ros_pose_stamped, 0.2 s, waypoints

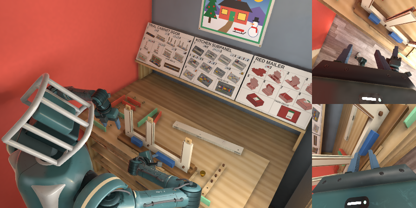R 492 -88 125, 83 6 -55, -37 -67 -64, 27. L 404 137 290, 24 -1 -97, 36 -93 9, 66. Base. Camera -205 -617 1154, 63 49 -61, 63 -77 3
right_pose: {position: {x: 0.4919, y: -0.0880, z: 0.1246}, orientation: {x: -0.811, y: 0.343, z: -0.422, w: 0.215}}
right_gripper: {position: 0.0273}
left_pose: {position: {x: 0.4044, y: 0.1367, z: 0.2896}, orientation: {x: 0.975, y: 0.186, z: 0.120, w: 0.026}}
left_gripper: {position: 0.0663}
base: {forward: 0.0000, left: 0.0000, turn_left: 0.000}

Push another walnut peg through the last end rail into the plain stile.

right_pose: {position: {x: 0.4950, y: -0.1128, z: 0.1262}, orientation: {x: -0.798, y: 0.407, z: -0.377, w: 0.236}}
left_pose: {position: {x: 0.4044, y: 0.1366, z: 0.2896}, orientation: {x: 0.975, y: 0.186, z: 0.120, w: 0.026}}
base: {forward: 0.0001, left: -0.0001, turn_left: 0.000}
